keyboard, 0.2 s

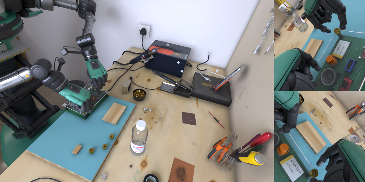R -179 489 449, 0 100 -1, 100 0 -2, 15, tips 15 25 124, 15 68 125, 6 44 74, -10 41 66, -21 39 59. L -160 492 588, 0 100 0, -54 0 84, 32, tips 15 -14 125, 15 -79 125, 6 -43 74, -10 -40 66, -22 -39 60. Base. Camera 558, 5 64 77, 100 -7 0

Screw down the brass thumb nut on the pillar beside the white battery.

R> d1 f5 x2 thumb 0 0 1 index 0 -1 1
